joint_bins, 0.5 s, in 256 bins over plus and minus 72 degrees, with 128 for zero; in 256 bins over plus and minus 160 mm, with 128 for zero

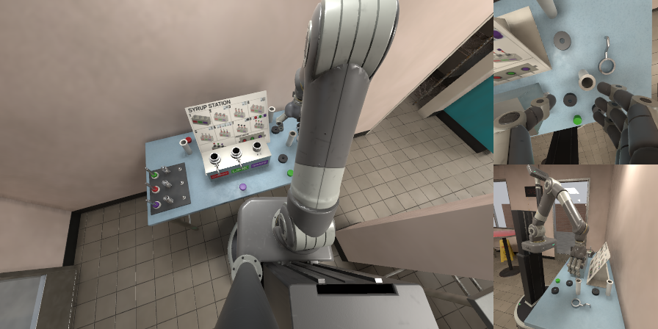R joints -7 27 -18 112 -2 50 61, 552 -77 169, 0 -1 -100, -3 -100 1, 71, tips 0 -48 176, 30 46 178, 0 46 178, -30 46 178. Torso joints 783. Base. Head 0 63. Camera 3 156 844, 45 0 -89, -1 -100 0

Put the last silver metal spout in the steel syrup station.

144 148 125 107 136 132 127 120 128 128 128 128 128 128 128 128 128 128 128 128 128 128 128 128 128 128
